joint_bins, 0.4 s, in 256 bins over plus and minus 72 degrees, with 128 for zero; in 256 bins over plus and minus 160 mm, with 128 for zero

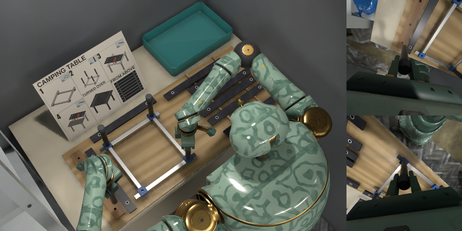R joints 112 4 -104 108 -105 87 -157, 345 45 174, 0 0 -100, -79 61 0, 25. L joints 125 84 -113 126 -121 112 16, 360 378 209, 1 -1 -100, 18 -98 1, 25. Torso joints 327. Base. Camera -181 475 1557, 41 -29 -86, -62 -79 -3

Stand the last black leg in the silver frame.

129 128 129 128 128 129 128 36 126 104 133 139 142 117 193 36 125 128 128 128
